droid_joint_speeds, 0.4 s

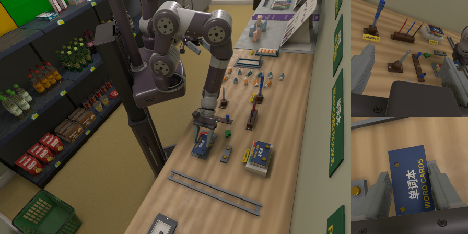R joints 26 18 74 103 -95 37 24, 124 -370 73, -41 -47 -78, -76 65 0, 53. L joints 26 14 52 129 -86 -73 5, 299 66 258, 41 -86 -29, -81 -49 33, 94. Torso joints 834. Base. Camera 11 -915 813, 4 71 -71, 96 -22 -17

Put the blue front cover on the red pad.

[-0.42, 0.24, -0.03, -0.15, 0.34, -0.11, 0.09, 0.52, 0.00, 0.00, 0.00, 0.00, 0.00, 0.00, 0.00, 0.00, 0.000, 0.000, 0.000, 0.000]
